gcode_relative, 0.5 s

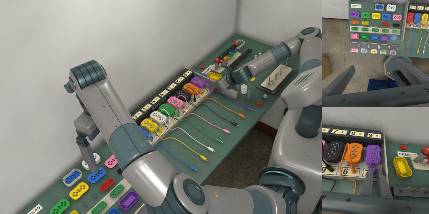R 560 -496 44, 68 -21 -70, -29 -96 0, 11. L 523 378 522, 0 0 -100, 0 -100 0, 128. Base. Camera 68 801 1264, 38 -60 -70, -88 -48 -7

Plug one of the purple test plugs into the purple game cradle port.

T1 G91 G1 X-0.4 Y-0.4 Z0.3 A0.0 B0.1 C0.4 S26.5
